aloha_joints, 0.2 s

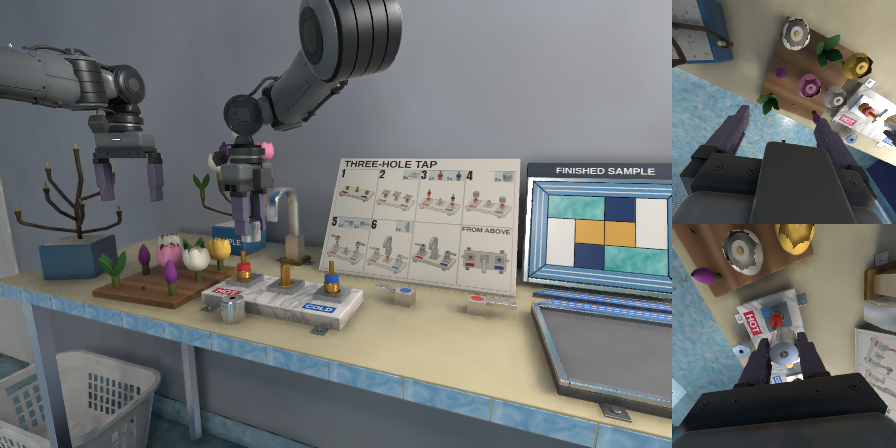R joints 15 8 -33 78 -76 -75 -141, 383 -72 137, 1 0 -100, 92 -38 1, 37. L joints -6 1 -11 103 -2 -97 13, 390 172 196, 0 0 -100, 0 -100 0, 94. Torso joints 708. Base. Camera -267 -299 275, 98 9 -20, 9 -100 0
[-0.105, 0.016, -0.196, 1.804, -0.037, -1.698, 0.233, 1.00, 0.265, 0.139, -0.568, 1.359, -1.331, -1.308, -2.464, 0.40, 0.708, 0.000, 0.000, 0.000]

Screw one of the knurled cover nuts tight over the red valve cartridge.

[-0.105, 0.016, -0.196, 1.803, -0.037, -1.697, 0.233, 1.00, 0.283, 0.143, -0.645, 1.345, -1.283, -1.279, -2.529, 0.28, 0.708, 0.000, 0.000, 0.000]
